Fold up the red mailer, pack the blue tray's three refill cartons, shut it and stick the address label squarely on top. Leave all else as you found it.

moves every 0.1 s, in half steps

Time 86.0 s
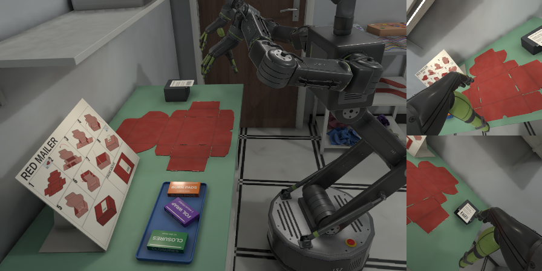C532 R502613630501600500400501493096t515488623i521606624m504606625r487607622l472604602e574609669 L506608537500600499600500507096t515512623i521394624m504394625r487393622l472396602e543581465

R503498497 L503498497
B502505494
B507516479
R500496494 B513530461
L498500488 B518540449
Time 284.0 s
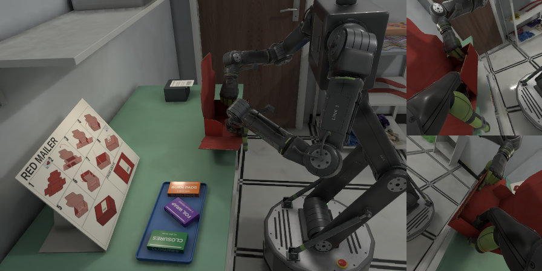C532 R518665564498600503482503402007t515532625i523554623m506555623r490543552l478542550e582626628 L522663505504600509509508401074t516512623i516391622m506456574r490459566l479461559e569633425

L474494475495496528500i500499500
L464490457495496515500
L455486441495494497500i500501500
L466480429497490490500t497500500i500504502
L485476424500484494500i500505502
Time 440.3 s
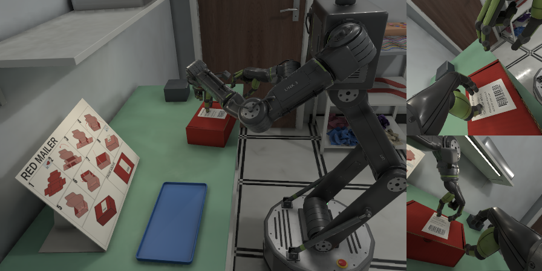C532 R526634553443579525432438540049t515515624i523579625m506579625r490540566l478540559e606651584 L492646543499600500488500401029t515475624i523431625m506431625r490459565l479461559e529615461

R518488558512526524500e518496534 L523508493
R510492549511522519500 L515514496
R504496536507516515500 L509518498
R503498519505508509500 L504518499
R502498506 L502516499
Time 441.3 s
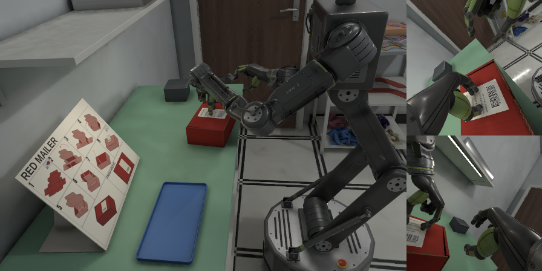C532 R527633563438568539447427544050t515515624i523579625m506579625r490540566l478540559e610650591 L494649542500600500488499401030t515476624i523431625m506431625r490459566l479461559e531617459

L510482497
L525482492
L536490490
L541500489t501500500
L535508489
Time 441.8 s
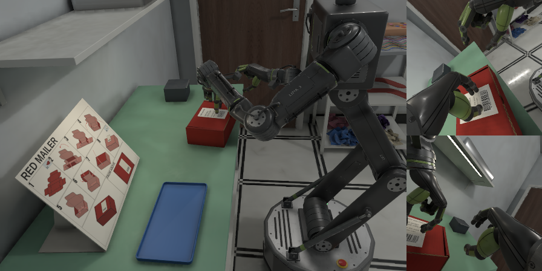C532 R527633563438568539448427544050t515515624i523579625m506579625r490540566l478540559e610650591 L502647540499600500488500401030t515476624i523431625m506431626r490459566l479461559e532619455

L523514493
L510516497
L504518499
L503514500
L502514499
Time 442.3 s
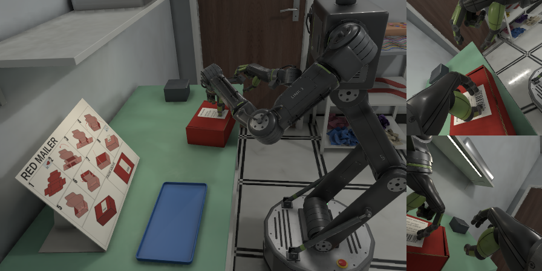C532 R527633563438568539448427544050t515515624i523579625m506579625r490540566l478540559e610650591 L504650539499600501488500401030t515476624i523431625m506432625r490459566l479461559e535621453

Lt500499500m500499500
hold
Lm500498501
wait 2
L500468494t499513501i501485501m500483501
L498424486500498500500t499518500i501480500m500478500
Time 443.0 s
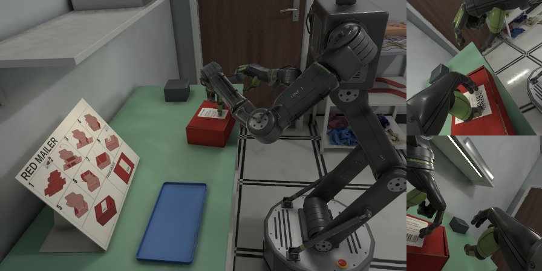C532 R527633563438568539447427544050t515515624i523579625m506579625r490540566l478540559e610650591 L504645538499600500488500401046t515483625i524422626m506421626r490459566l479461559e534620453

L492402462501490502500t500514500i500486500m500486500
L490416435500482500500t500505499i500497499m500498499
R504498499 L487434414502476499500t501500500m500503500
L484450404502470499500t500499500i500502500m500503500
L483466396499468498500
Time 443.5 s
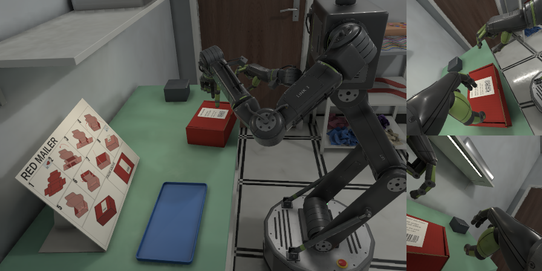C532 R527633563438568539448427544050t515515624i523579625m506579625r490540566l478540559e610650591 L500627518499600500509501400061t515491624i524415625m506415625r490459566l479461559e534613439

L483476399499468498500
L486486415499474498500
L488492434500480500500
L494496455500486500500
L497496471499490498500
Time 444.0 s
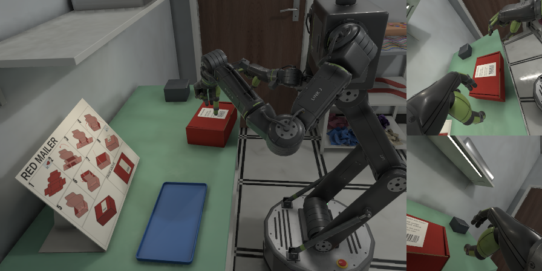C532 R527633563438568539447427544050t515515624i523579625m506579625r490540566l478540559e610650591 L496625499500600500529500404060t515491624i524416625m506416625r490459566l479461559e542610424

L500498487
L500498497500498500500
hold
hold
L504498502
hold
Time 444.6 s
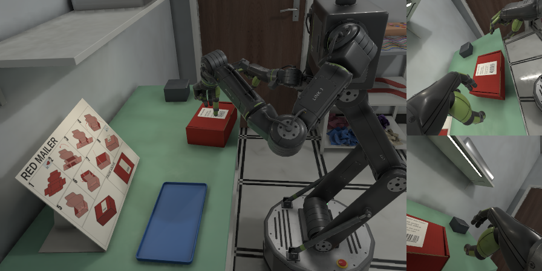C532 R527633563438568539448427544050t515515624i523579625m506579625r490540566l478540559e610650591 L496625498500600500531500405060t515491624i524416625m506416625r490459566l479461559e543610422

hold
hold
hold
hold
hold
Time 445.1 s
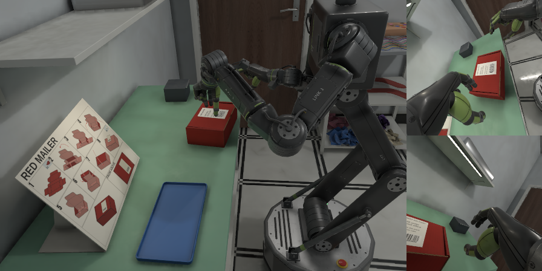C532 R527633563438568539447427544050t515515624i523579625m506579625r490540566l478540559e610650591 L496625498500600500530500405060t515491624i524416625m506416625r490459566l479461559e543610422

hold
hold
hold
hold
hold
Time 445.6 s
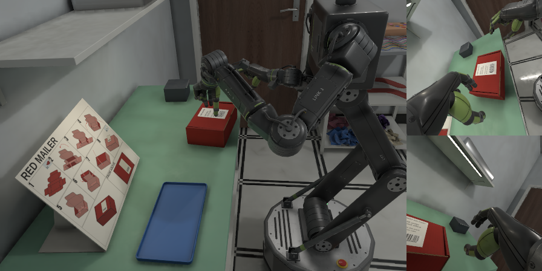C532 R527633563438568539447427544050t515515624i523579625m506579625r490540566l478540559e610650591 L496625498500600500530500405060t515491624i524416625m506416625r490459566l479461559e543610422

done
